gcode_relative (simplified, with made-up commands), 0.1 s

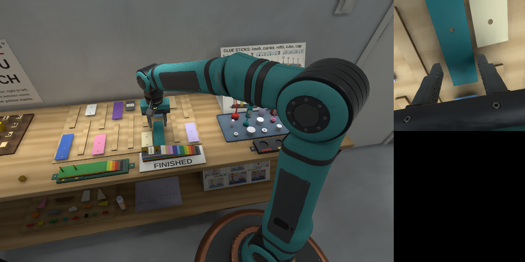R 589 310 822, 0 0 -100, 10 100 0, 50. Camera -89 344 1448, 67 -21 -71, -27 -96 2

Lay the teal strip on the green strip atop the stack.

G91 G1 X0.1 Y0.3 Z-3.2
